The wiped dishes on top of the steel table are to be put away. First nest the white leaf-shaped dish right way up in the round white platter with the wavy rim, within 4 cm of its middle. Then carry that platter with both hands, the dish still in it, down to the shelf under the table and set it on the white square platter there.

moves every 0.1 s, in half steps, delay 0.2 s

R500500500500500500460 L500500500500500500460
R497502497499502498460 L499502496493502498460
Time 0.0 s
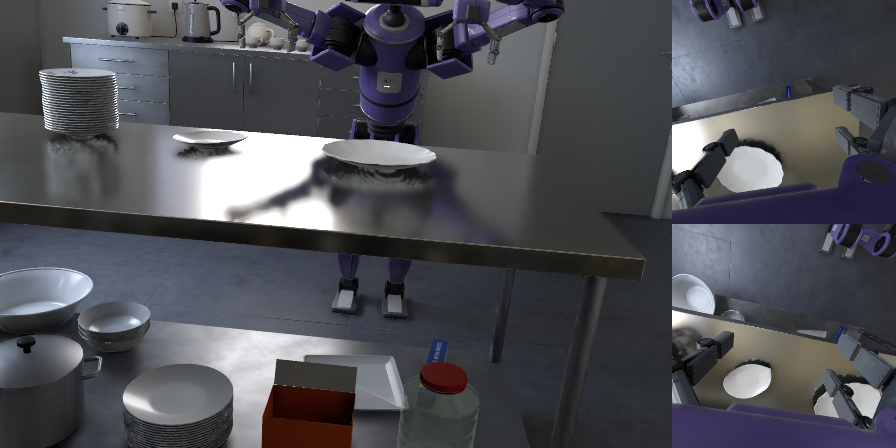C518 R452531729500600500600500491128e419494803 L591530709500600500600500491128e656486759

R493506492497504497460 L497506487483506496460
R484514485495506494460 L496512471466512495500
R475522474489512491460 L493520456444520493460
R467528462487516488460 L492524441426528490460
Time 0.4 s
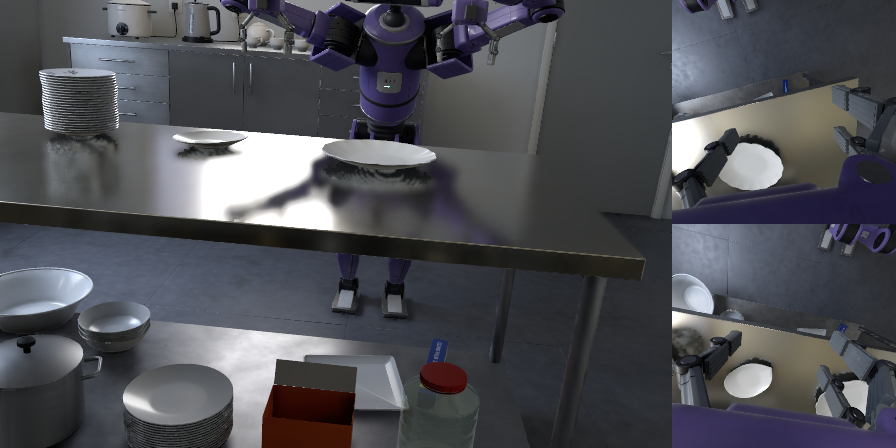C518 R451532727502600498599498489104e419495803 L590531707502600491599497488121e657487760

R461532455484520485460 L488524428414536489460
R457534450483522480460 L484520426414542492460e544534539
R456534448482522479460 L479514433421544491460
R456534448482520479469 L475510440428546490460
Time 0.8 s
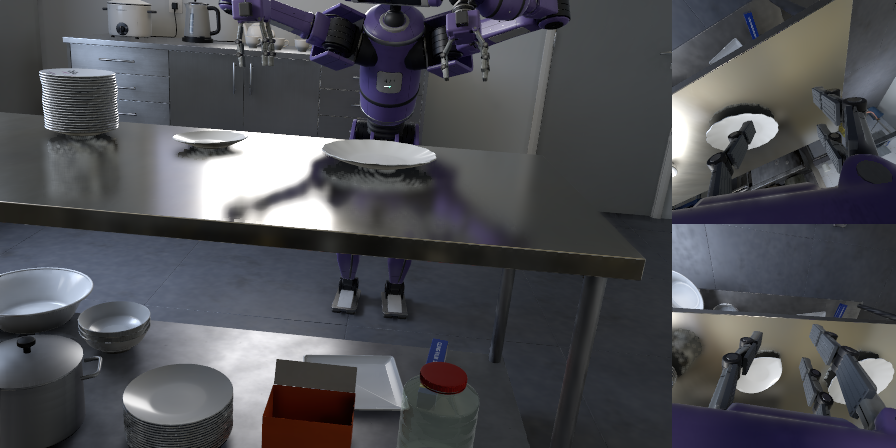C518 R443539719511599488596486477054e418497806 L588536693501579438593477472087e664491765

R456536448485520479500 L471512445436548487460
R456536448486522478500 L471512448437550483470
R456536448485522476500 L468518454442554473500
R456538448485520476500 L465524459445556463500
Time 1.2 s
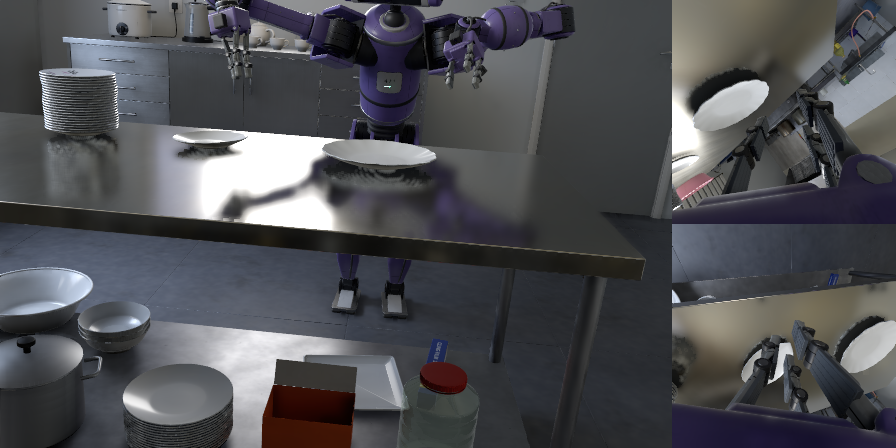C518 R433546707524593474588467465013e417500807 L583538680479539411577451460048e671500770

R454544447486520475500 L462534462449558457500
R452550444485522473500 L460552466458562449500
R450556442485522471500 L464570468470562441500e485522471
R449562444487520469500 L468590469486560435500
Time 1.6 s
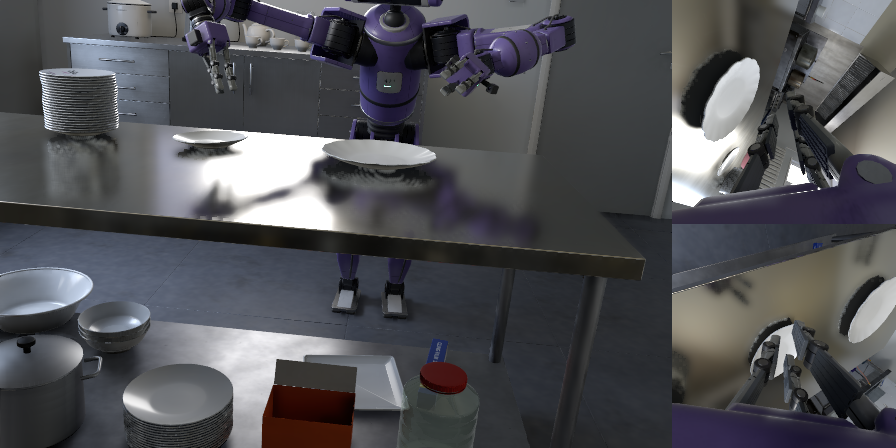C518 R425554698535586463575450457013e417502804 L576543672452516414546421460019e672508770

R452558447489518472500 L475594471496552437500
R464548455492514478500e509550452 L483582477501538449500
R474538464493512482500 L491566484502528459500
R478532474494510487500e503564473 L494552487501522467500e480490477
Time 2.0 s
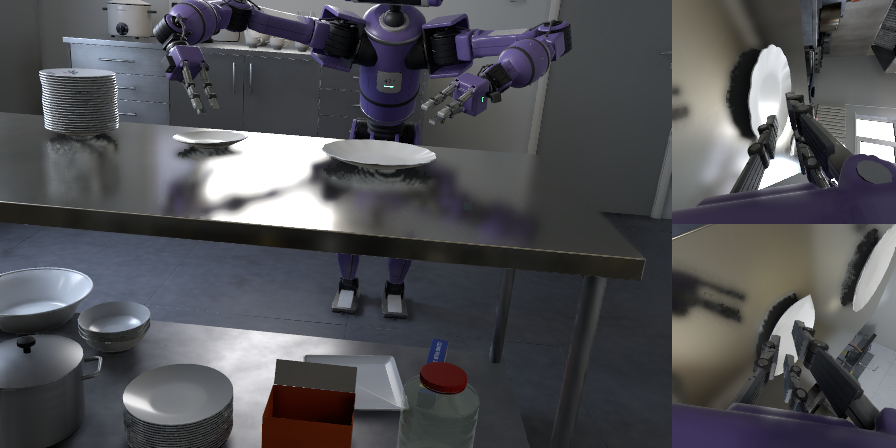C518 R413568684547572449554431452013e419509793 L568563665428537441482408464019e667512761

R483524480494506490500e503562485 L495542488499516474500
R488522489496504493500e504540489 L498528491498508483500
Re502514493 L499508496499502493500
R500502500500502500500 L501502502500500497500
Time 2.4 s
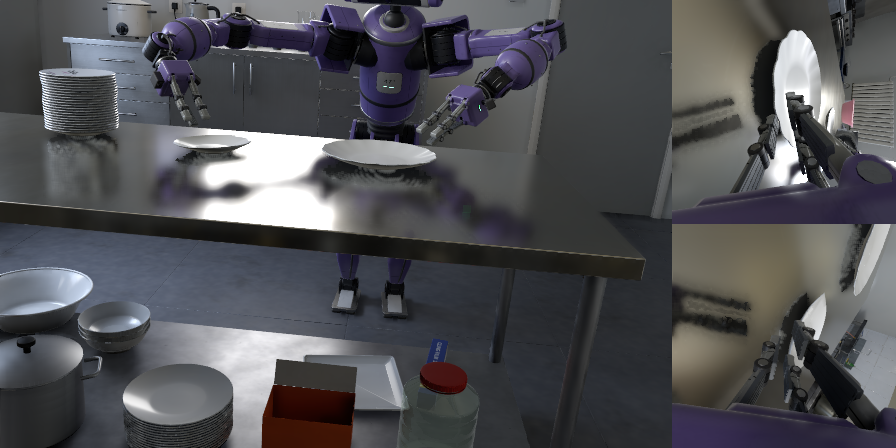C518 R409574679551565443543424452013e420522786 L566573662430553452457415469019e660512753

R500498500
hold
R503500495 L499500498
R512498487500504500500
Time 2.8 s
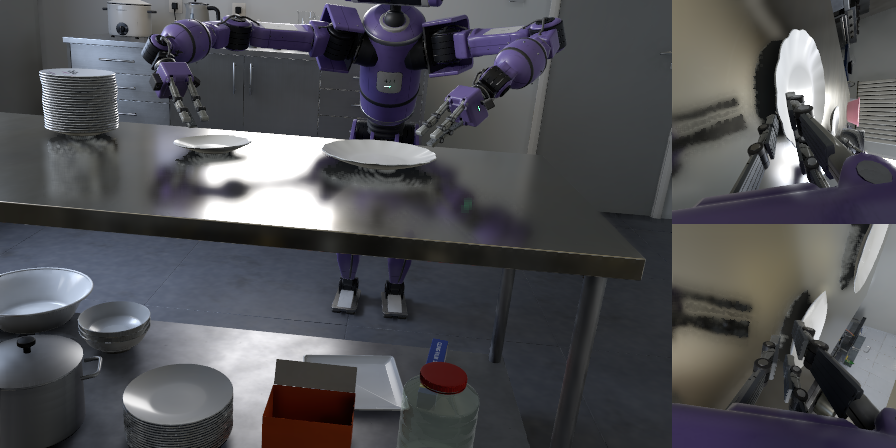C518 R408575679551564443542423452013e420524786 L567574662431555452455416469019e659510752

R523498475500508500500 L500500500
R533498461500514500500
R536498459500514500500
R526498469500510500500
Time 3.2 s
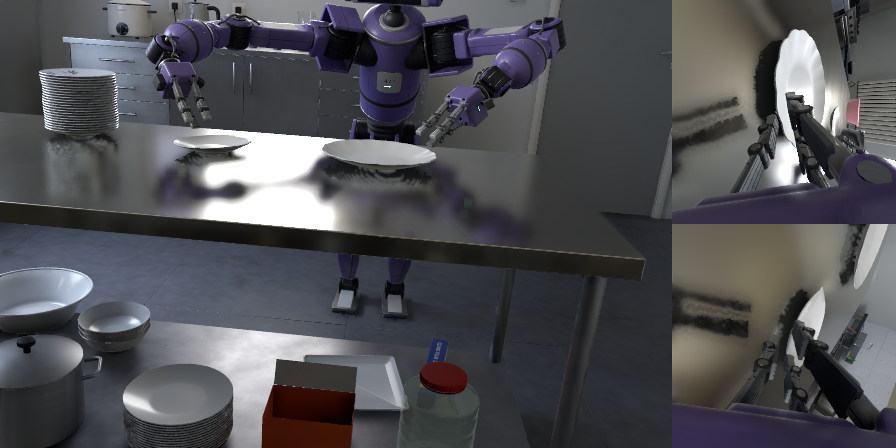C518 R412575675548564440540423450013e420523786 L566574662431555452455416469019e659510752

R514498483500506500500
hold
R502500499
hold
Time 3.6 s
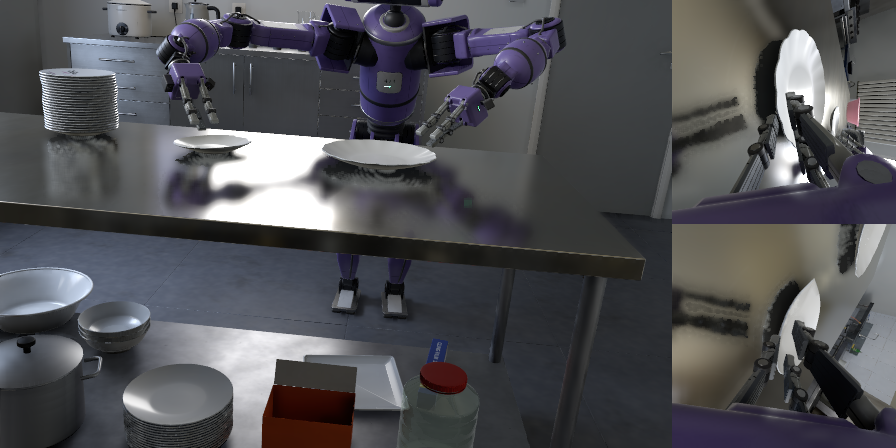C518 R417574669544564437537424447013e421522785 L566574662431555452455416469019e659510752

hold
R502508496
R506518492
R510526487500502500500
R511528482
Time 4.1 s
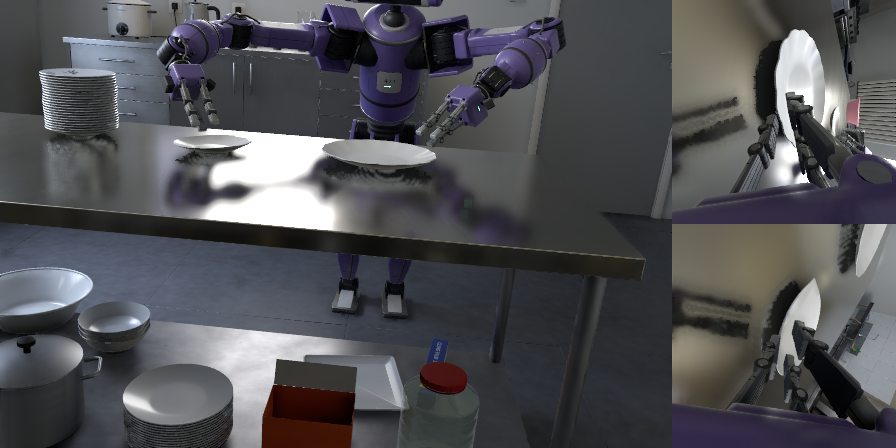C518 R417575668544564437537424447013e421522784 L566574662431555452455416469019e659510752

R513524481
R511518482
R510514487
R505510490
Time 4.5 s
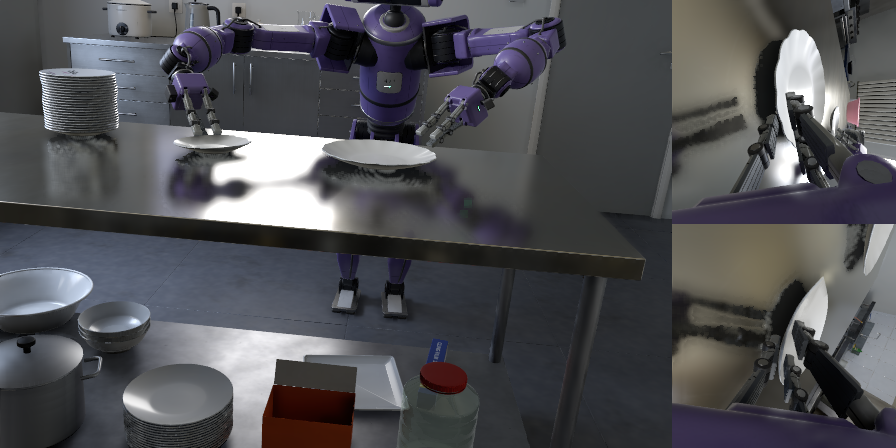C518 R420581664544564437536423447013e423526781 L566574662431555452455416469019e659510752

hold
R503506497
R502506499500500500487
hold
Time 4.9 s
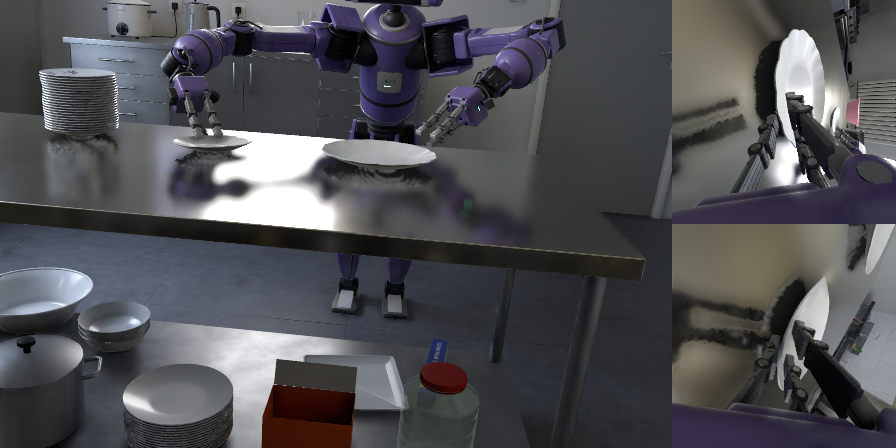C518 R421582663544564437536423447013e424527779 L566574662431555452455416469019e659510752

hold
R502506499501500502500
hold
R500504500
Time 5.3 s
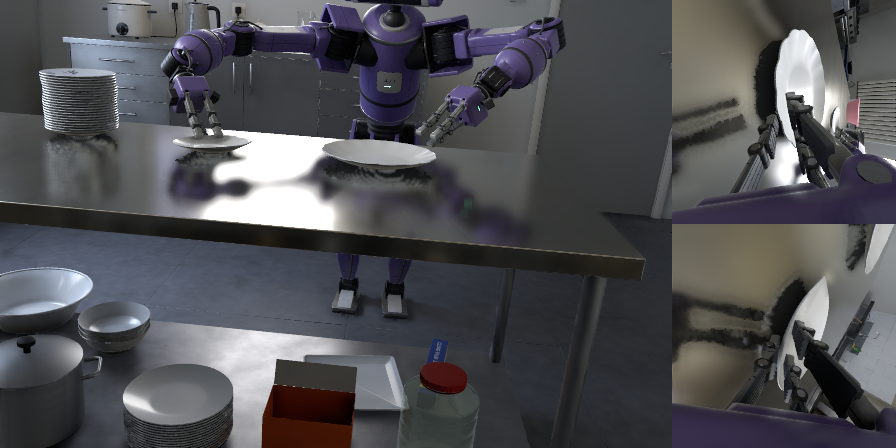C518 R421582663544564437536423447012e424527779 L566574662431555452455416469019e659510752

hold
hold
R498500501497500500500
R498490501495500497500
R500472503489500494500
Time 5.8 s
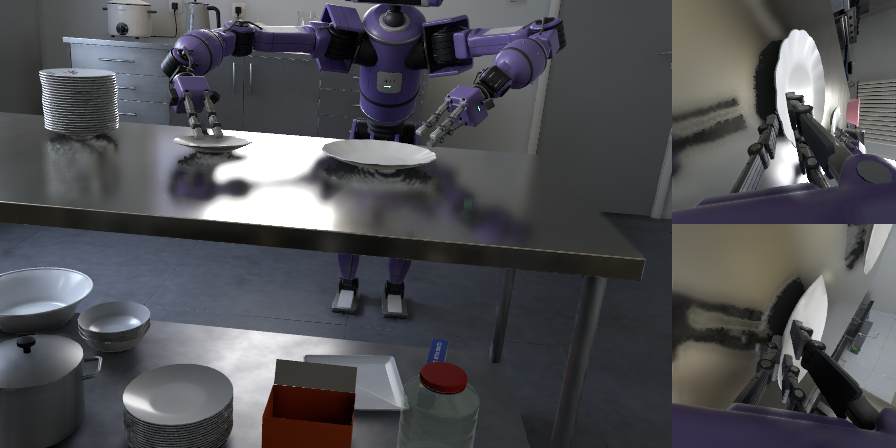C518 R421582663544563436535423447008e424527779 L566574662431555452455416469019e659510752

R504458502484500490500
R521452500481502487500
R541456496481506487500
R564468498488510492500
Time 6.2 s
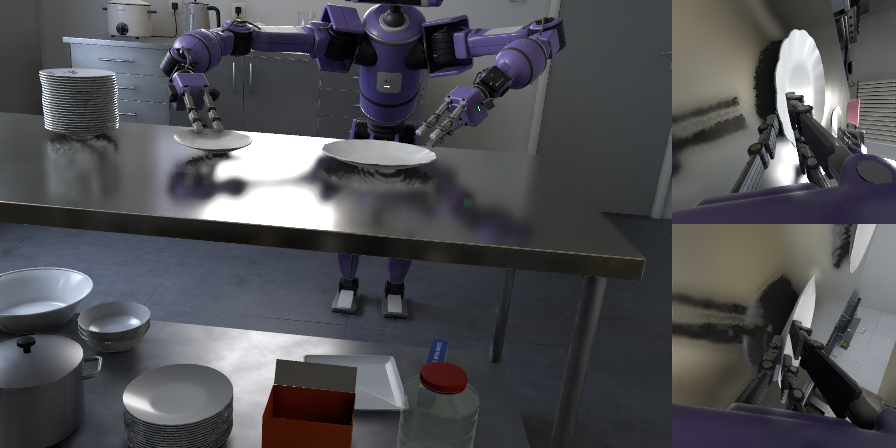C518 R421577663547556432531417454006e422527783 L566574662431555452455416469019e659510752

R584480496493510495500e488468529
R598486495496510498500
R603492493499512498500
R593496494499510498500
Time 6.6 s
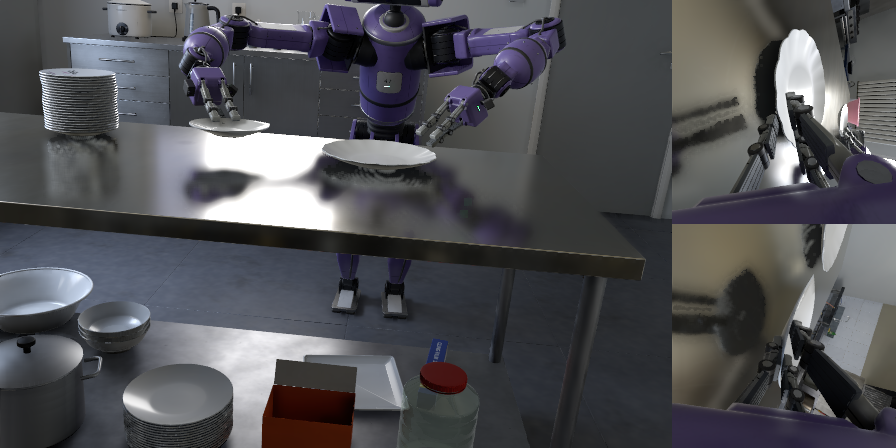C518 R435570662545546423523411460006e418523791 L566574662431555452455416469019e659510752

R580494495499508498500
R573494495500508500500
R564496498500508500500
R554494498499506498500
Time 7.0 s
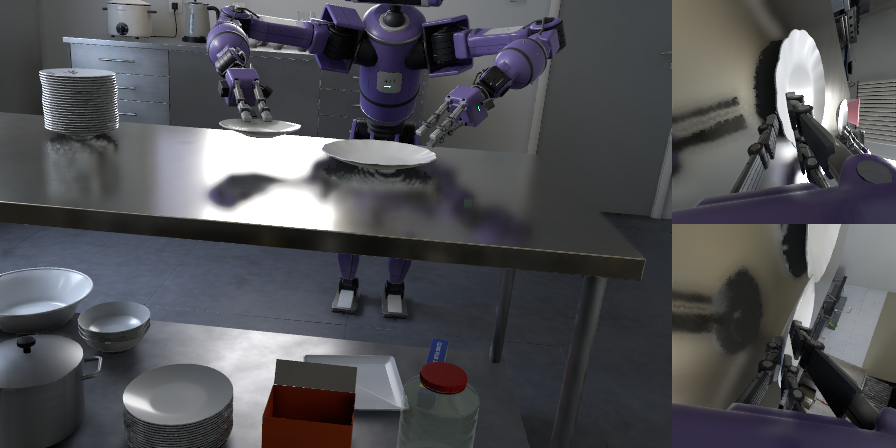C518 R454569661538546419519411458006e419516790 L566574662431555452455416469019e659510752

R550496497499504498500
R548498498500504500500
R563496496500508500500e556426449
R584496494500512500500e573426437
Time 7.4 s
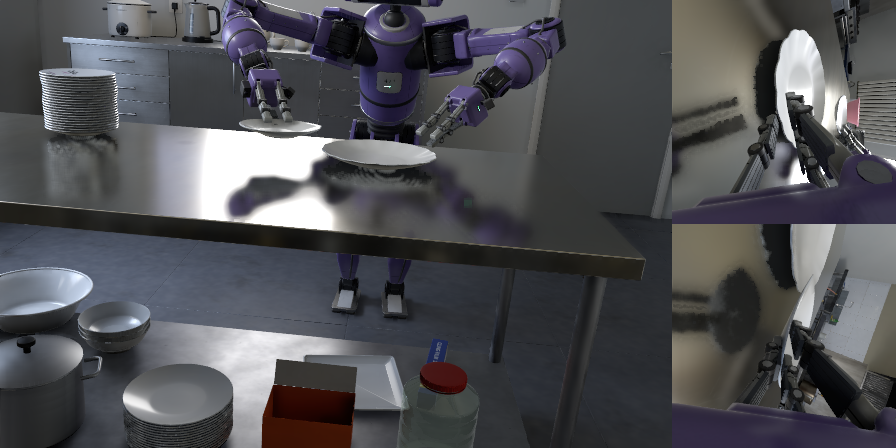C518 R467569660533545417517411458006e425503783 L566574662431555452455416469019e659510752

R598500495501514502500e580438434
R605502494500514500500e576460438
R605504494500514500500e570480443
R605504494500512500500e564498445
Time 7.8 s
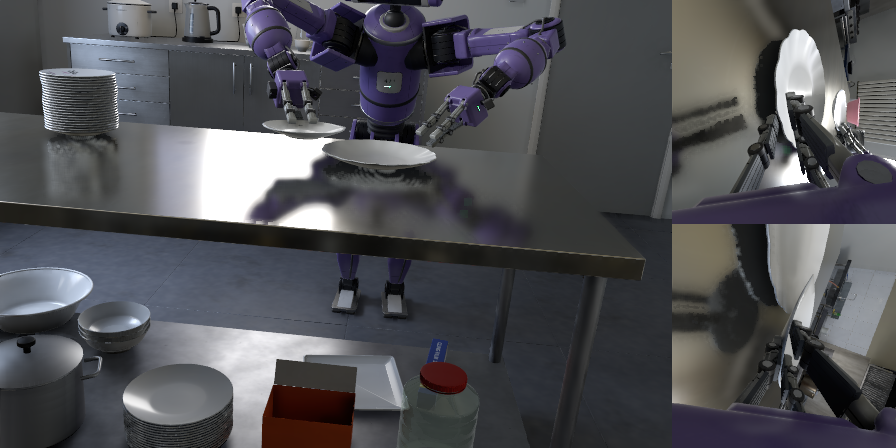C518 R484568659526546415513411456006e440488771 L566574662431555452455416469019e659510752

R607504495498512501500e556510449
R608502494497512500500e553524449
R601506495499512498500e549532453
R591510495499510498500e559526455
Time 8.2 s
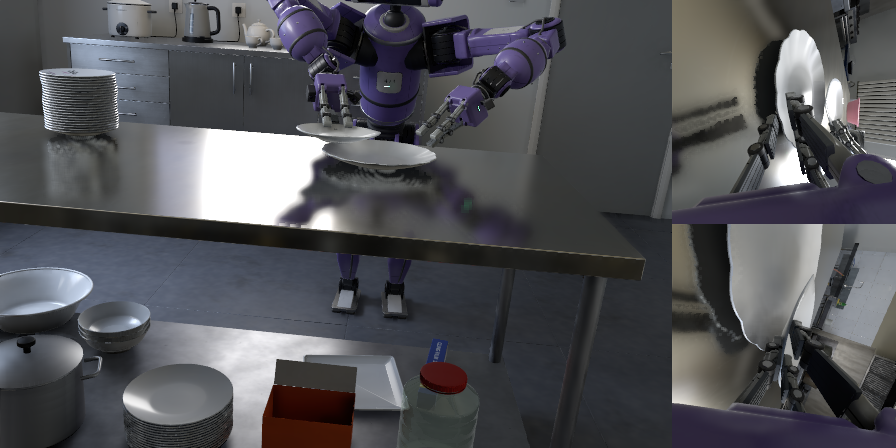C518 R507569657516546413509411455006e455485758 L566574662431555452455416469019e659510752

R573516495499506498500e560518462
R551520498499504498500e546520471
R528520499
R511518501
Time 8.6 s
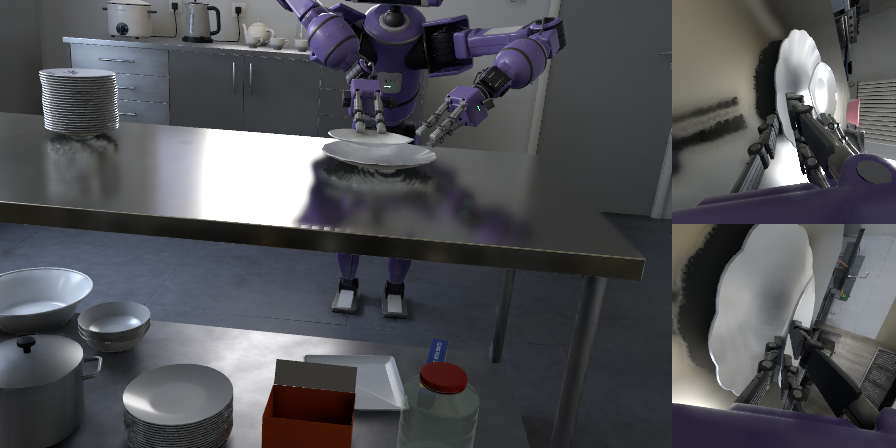C518 R527572656509546412505411454006e468490748 L566574662431555452455416469019e659510752

R502510499
R500502500
R500500500498502501500
hold
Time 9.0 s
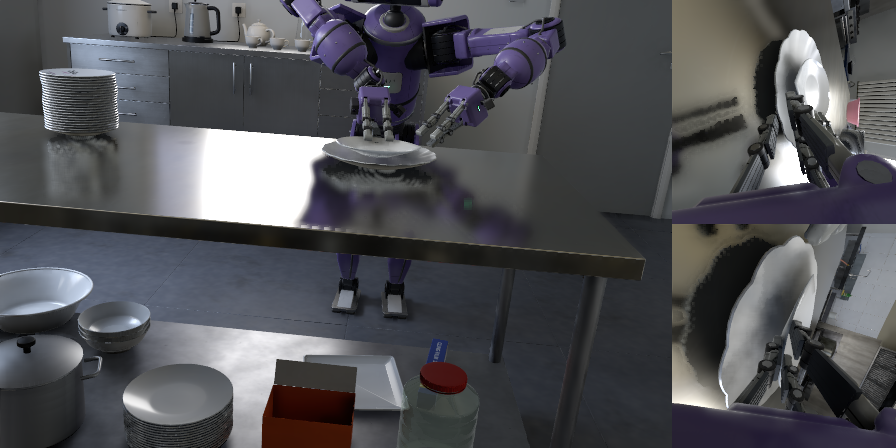C518 R531576656508546411504411454006e472493746 L566574662431555452455416469019e659510752

R500498500
hold
R498498501
hold
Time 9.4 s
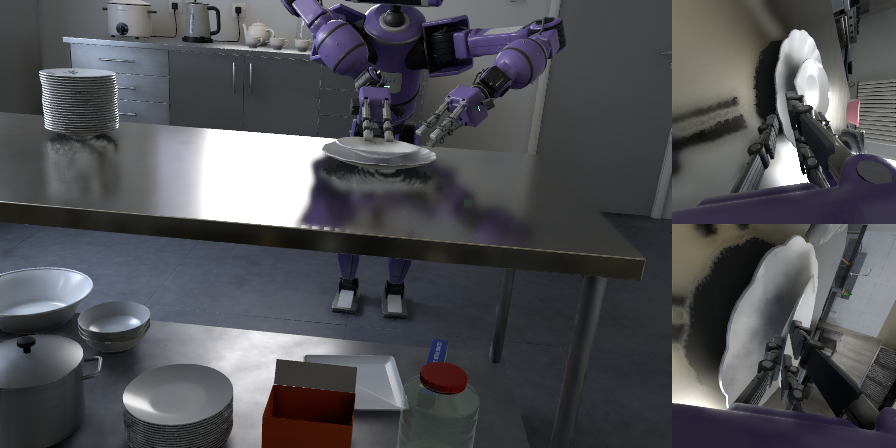C518 R531576656507546411504411454006e472493746 L566574662431555452455416469019e659510752

R498498501
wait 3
R500504500
R500510500
R500518500
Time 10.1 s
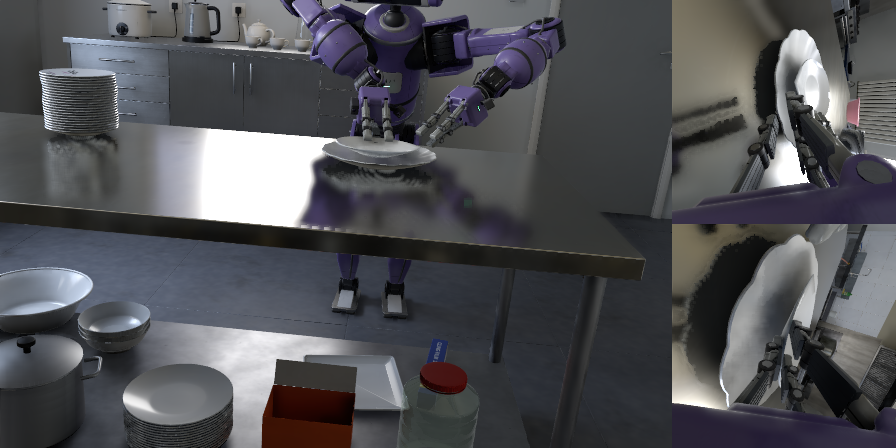C518 R531576656507546411504411454006e472493746 L566574662431555452455416469019e659510752

R500520500
R501518502
R501512502500500500510
R501508502500500500508
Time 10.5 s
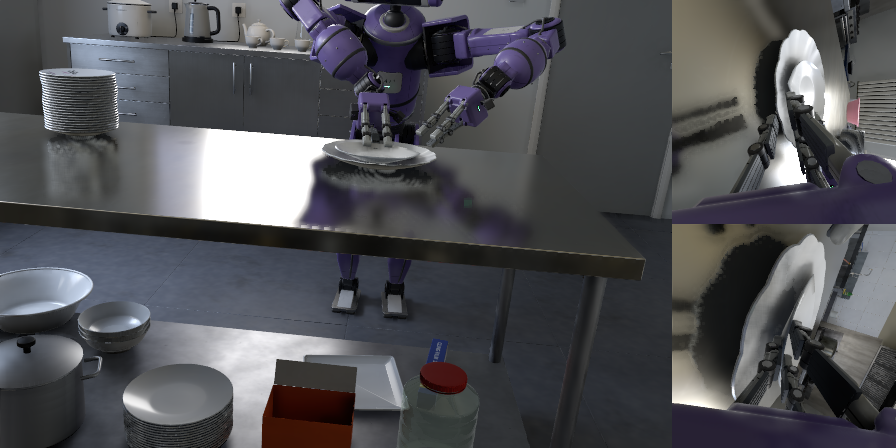C518 R531580656507546411504411455006e472496745 L566574662431555452455416469019e659510752

R500506500
hold
hold
hold
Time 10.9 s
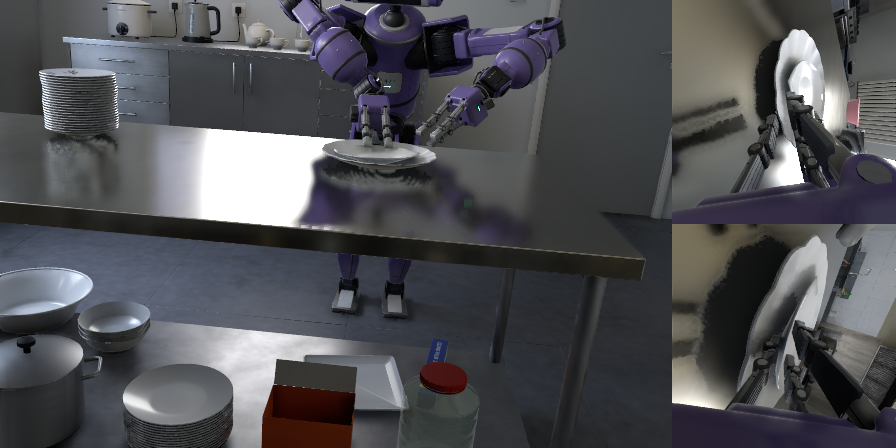C518 R531581656507545411503411455015e472497744 L566574662431555452455416469019e659510752

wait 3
R500498506
R499494511
R498488523
R496480530
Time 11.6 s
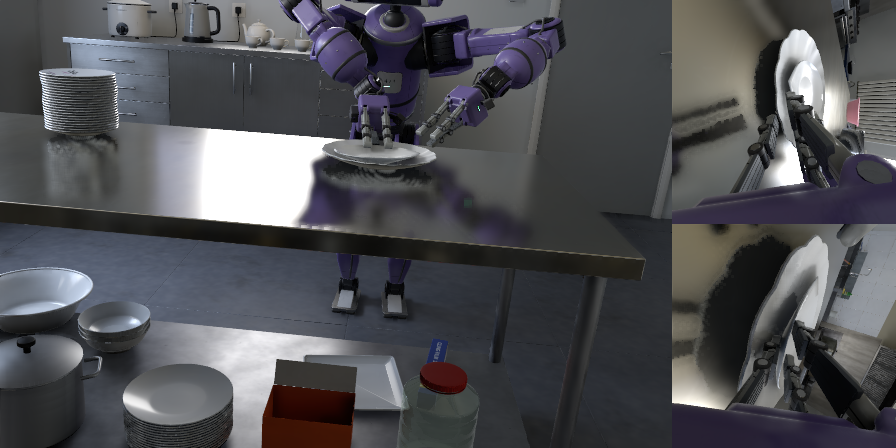C518 R531581656507545411504411455013e472497744 L566574662431555452455416469019e659510752

R496472532503502495500
R492466531504504486505
R484462524507512465500
R476464515513518441500 L498500501
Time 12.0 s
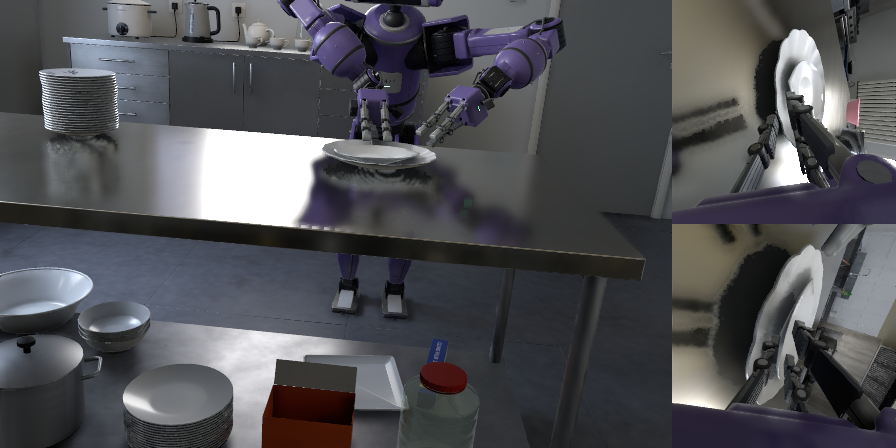C518 R530577662507546411502411454014e469493747 L566574662431555452455416469019e659510752

R470470508520524425500 L496500501
R467476505522528415500
R469480503525530413500 L498500501
R466484503529530414500
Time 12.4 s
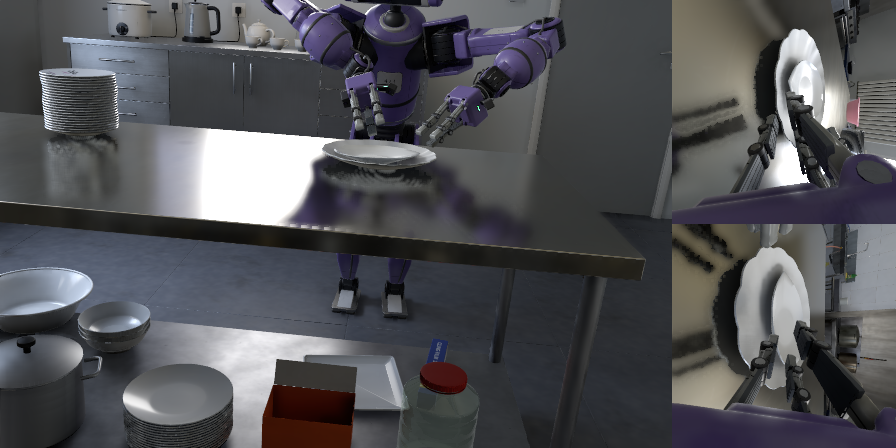C518 R525569666515550415462423448019e454493755 L566574662431555452455416469019e659510752

R466486503530532416500 L498498501
R466492503533532416500
R466498503539532419500 L497500500
R466502503541532422500 L497500500
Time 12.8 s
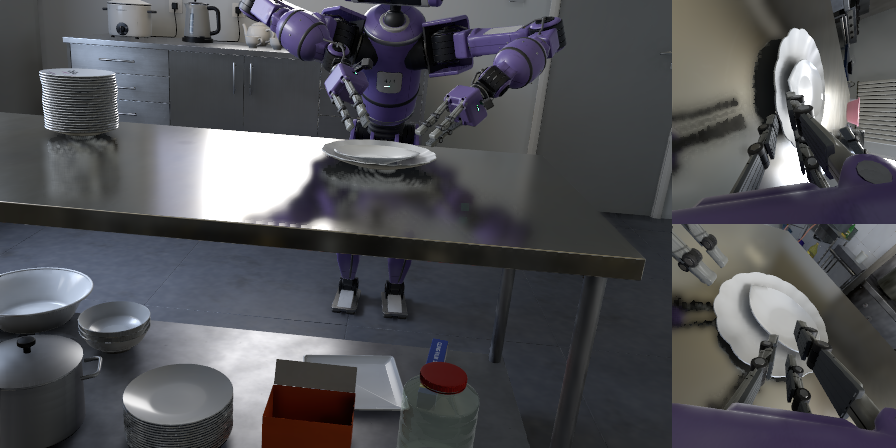C518 R518565667529553421415477453019e439500765 L566574662431555452455416469019e659510752

R470504502542532427500
R471510504542530432500e493482517 L498500501
R474508501537526445500e501474510
R479508500532522457500e498490507
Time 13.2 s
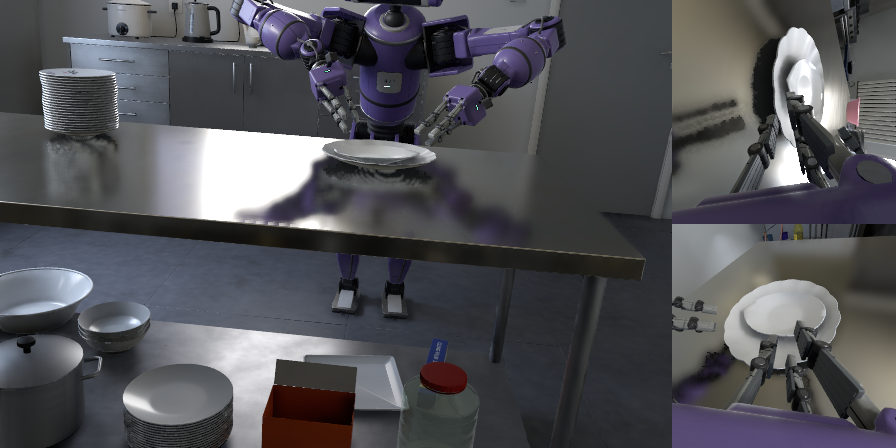C518 R512566668541555428410535475019e432503772 L565573662431555452455416469019e658509752

R483510502530520464500e485524510
R483512504530518464500e476550512 L498500501
R479516503533520458500e476556512 L497498503
R479522503536522456500e481548511
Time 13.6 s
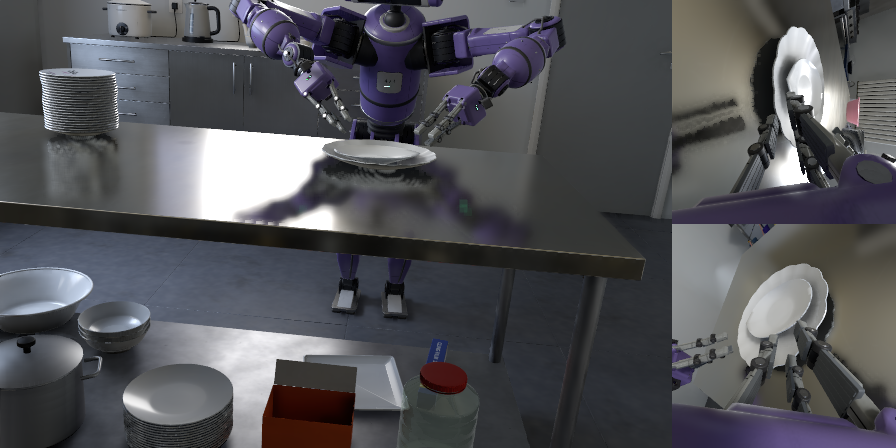C518 R506568668551556434432573509019e431502774 L565574662431555452455416469019e658509752

R484524503528516465500e487536506 L498500501
R493518501516508481500e495524504
R498510501
hold
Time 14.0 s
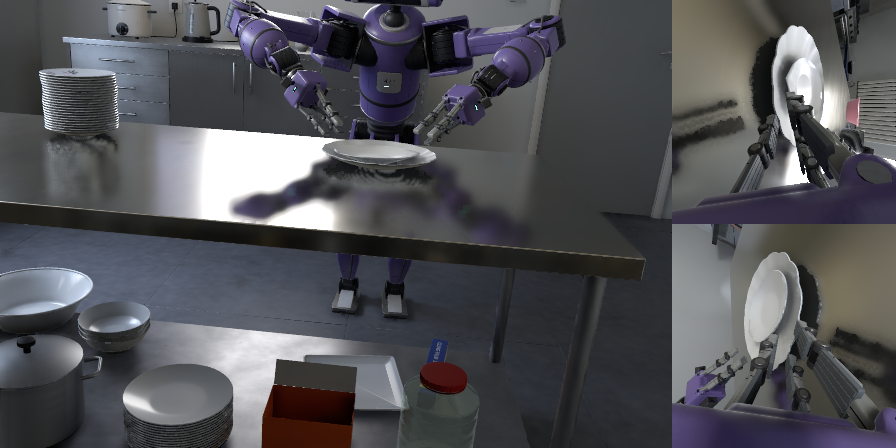C518 R502572669558555440459584536019e427512776 L565573663431555452455416469019e658509752

R500502500 L500500500
hold
hold
R504506499 L496506498
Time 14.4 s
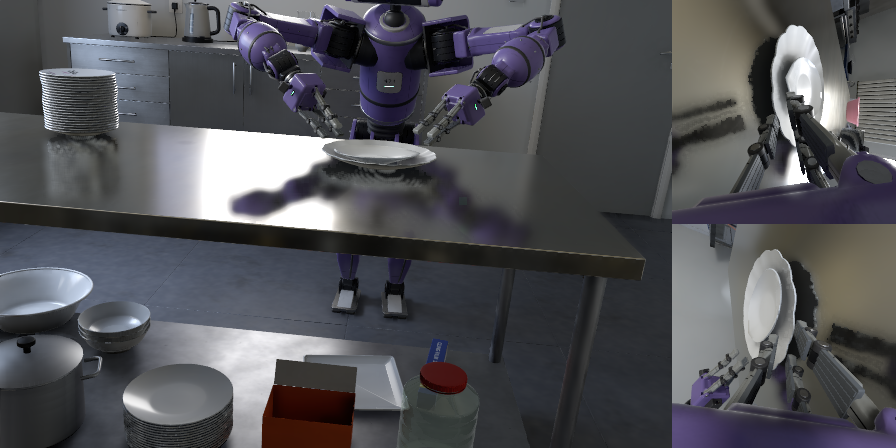C518 R501573669559555441461584539019e427514776 L565573663431555452455416469019e658509752

R509516495 L492516494
R512524487 L487524490
R517526483 L482528489
R517524483 L481524487
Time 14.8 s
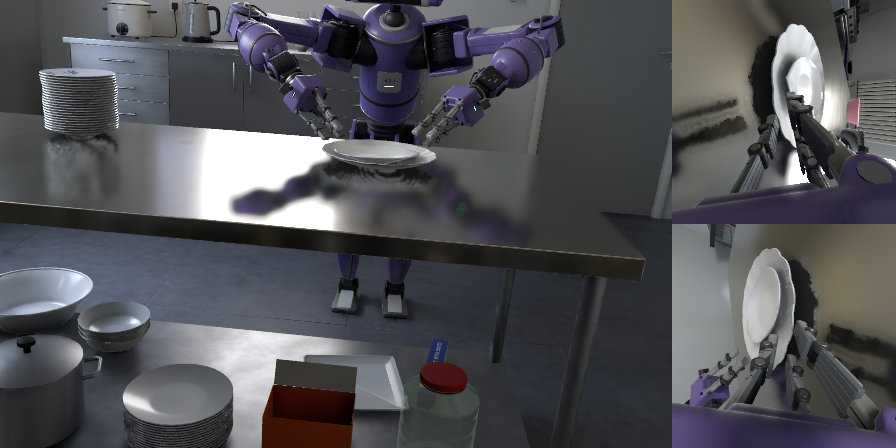C518 R502575668559555441461584539019e427515775 L564575662431555452455416469019e657510751

R517520486 L481518487
R512512487 L485514489
R509508489 L488508492
R505504493 L495504497
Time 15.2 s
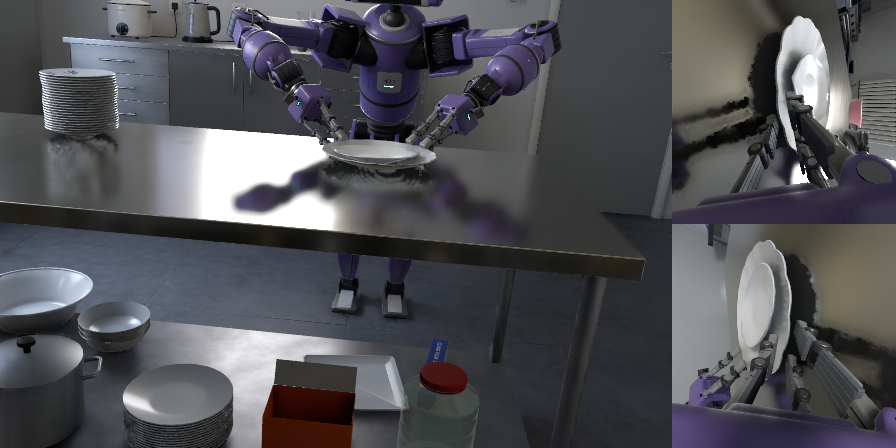C518 R506580665559555441461584539019e430518771 L560580659431555452455416469019e654513747

R502502499
hold
R500500500499500498481 L500500500500500500481
hold
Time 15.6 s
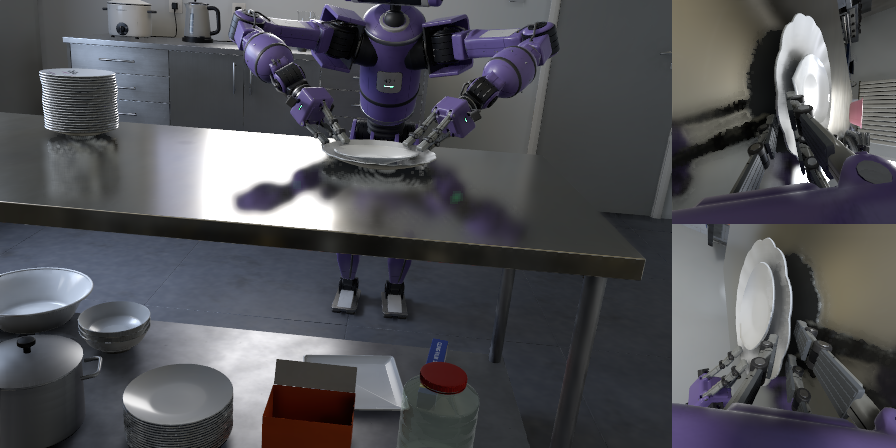C518 R507581663559555441461584539019e431519769 L558581658431555452455416469019e652514746

hold
hold
hold
hold
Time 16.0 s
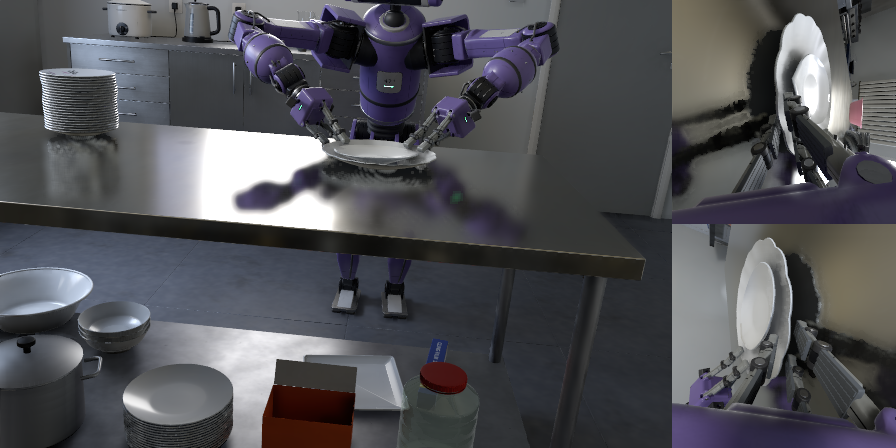C518 R507581663559554440462584538019e431520769 L558581658431555452455416469011e652514746

R498502501501500502500 L500500500
hold
hold
R498498501 L500498500
